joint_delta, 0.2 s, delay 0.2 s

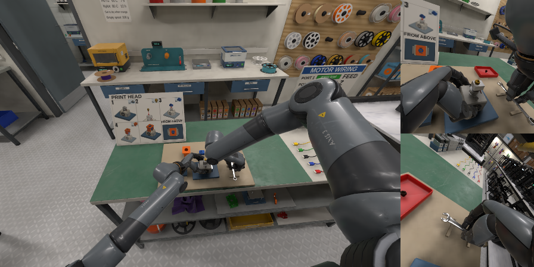R joints 92 46 -125 97 88 -76 171, 537 -276 51, 1 0 -100, -24 -97 -1, 5, tips 16 36 123, 24 58 125, 6 59 124, -14 43 56. L joints 24 12 -47 85 29 -32 59, 573 -130 57, -9 -75 -65, -99 12 -1, 47, tips 17 -16 123, 27 -80 125, 6 -80 124, -13 -42 57. Torso joints 756. Camera 132 -19 667, 73 -17 -66, -22 -98 0

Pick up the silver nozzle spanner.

R502527511537453491476495t502518493i499489496m500491496r500500500 L499500500500500500500485t504463488i498521496m500521494r500501500 T501
